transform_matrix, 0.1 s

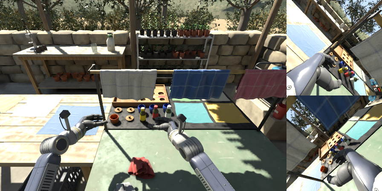R 646 -54 1034, 49 84 -24, 81 -54 -21, 50, tips 15 14 124, 21 80 125, 4 80 126, -13 80 121, -28 82 109. L 646 200 1053, 52 -82 -25, -79 -57 22, 50, tips 15 -14 124, 21 -79 125, 4 -80 125, -13 -80 122, -28 -82 109. Base. Head 0 32. Camera 123 0 1523, 85 0 -53, 0 -100 0
right matrix: 0.311 0.813 0.491 0.646 0.092 -0.541 0.836 -0.054 0.946 -0.215 -0.243 1.034; gripper: 0.050; thumb: 0.015 0.014 0.124; index: 0.021 0.080 0.125; middle: 0.004 0.080 0.126; ring: -0.013 0.080 0.121; little: -0.028 0.082 0.109
left matrix: 0.321 -0.791 0.521 0.646 -0.078 -0.571 -0.817 0.200 0.944 0.222 -0.245 1.053; gripper: 0.050; thumb: 0.015 -0.014 0.124; index: 0.021 -0.079 0.125; middle: 0.004 -0.080 0.125; ring: -0.013 -0.080 0.122; little: -0.028 -0.082 0.109
base: 0.000 0.000 0.000
head: 0.000 0.561

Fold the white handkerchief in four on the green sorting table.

right matrix: 0.300 0.783 0.546 0.658 0.049 -0.584 0.810 -0.047 0.953 -0.216 -0.213 1.041; little: -0.028 0.081 0.109
left matrix: 0.300 -0.771 0.562 0.657 -0.039 -0.599 -0.800 0.198 0.953 0.218 -0.210 1.058; ring: -0.013 -0.079 0.122; little: -0.027 -0.082 0.109
head: 0.000 0.563
